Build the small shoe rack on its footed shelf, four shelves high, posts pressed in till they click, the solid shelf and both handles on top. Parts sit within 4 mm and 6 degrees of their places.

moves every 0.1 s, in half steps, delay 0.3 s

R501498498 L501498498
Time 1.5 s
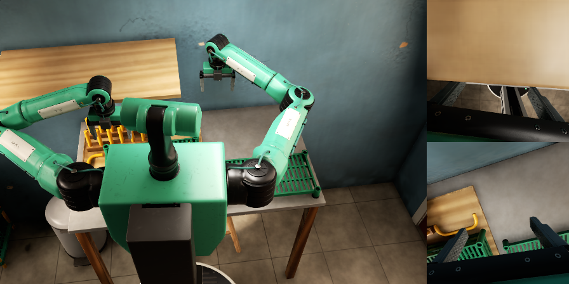C548 R504779569500600500600500502110e572742509 L410763489501600499600499502110e323735475

hold
R497500494500502504500
R491502491498506508500
R485502490498508512500e506500497
R478502486497512519500e509500496
R474502481491518525500e513504493
R468502475488522530500e516510491
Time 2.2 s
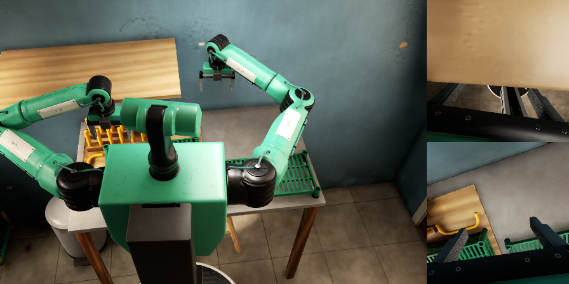C548 R503779568496600499600504499110e573743508 L410763489501600499600499502110e323735475

R461496472486524533500e520510488
R456490469481530538500e524508486
R454484468477536542500e528510483
R452474467470540545500e528508483
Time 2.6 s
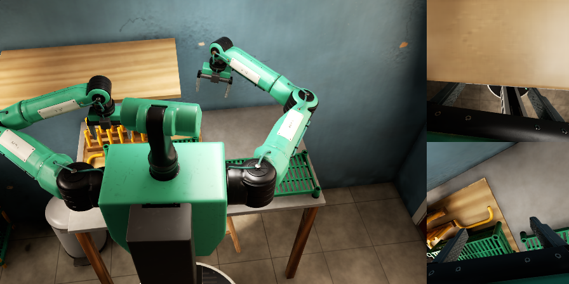C548 R496780564477597495596522484110e577744506 L410763489501600499600499502110e323735475

R450462466462544548500e529510481
R454450468454548550500e534514475
R460440473446552552500e534512475
R468430483438554555500e536514472
